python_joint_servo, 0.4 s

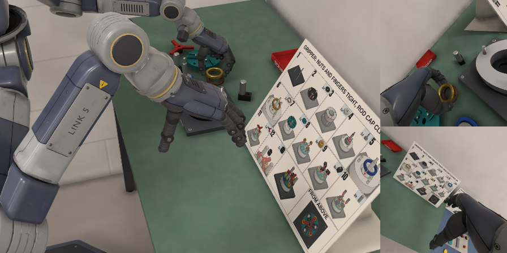R joints 90 71 -50 118 77 -99 15, 376 -380 327, 0 0 -100, 100 0 0, 96, tips 15 -12 123, 21 106 124, 4 106 125, -13 107 122, -28 104 102. L joints 48 51 -79 72 46 -49 7, 604 217 36, 2 -1 -100, -96 29 -2, 46, tips 15 -14 124, 24 -74 125, 6 -75 125, -9 -41 58, -21 -41 53. Torso joints 657. Base. Camera 199 -973 865, 20 74 -64, 96 -28 -2
right.servo_j([1.573, 1.238, -0.866, 2.059, 1.351, -1.720, 0.261])
right.gripper.move(0.096)
right.move_thumb(0.015, -0.012, 0.123)
right.move_index(0.021, 0.106, 0.124)
right.move_middle(0.004, 0.106, 0.125)
right.move_ring(-0.013, 0.107, 0.122)
right.move_little(-0.028, 0.104, 0.102)
left.servo_j([0.830, 0.889, -1.383, 1.261, 0.799, -0.853, 0.115])
left.gripper.move(0.046)
left.move_thumb(0.015, -0.014, 0.124)
left.move_index(0.024, -0.074, 0.125)
left.move_middle(0.006, -0.075, 0.125)
left.move_ring(-0.009, -0.041, 0.058)
left.move_little(-0.021, -0.041, 0.053)
torso.move(0.657)
base.move(0.000, 0.000, 0.000)

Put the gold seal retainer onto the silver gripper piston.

right.servo_j([1.573, 1.236, -0.867, 2.059, 1.350, -1.720, 0.260])
left.servo_j([1.009, 0.981, -1.397, 1.504, 1.037, -1.012, -0.114])
left.gripper.move(0.031)
left.move_thumb(0.016, -0.024, 0.124)
left.move_index(0.023, -0.070, 0.125)
left.move_middle(0.006, -0.070, 0.124)
left.move_ring(-0.010, -0.042, 0.056)
left.move_little(-0.021, -0.042, 0.051)
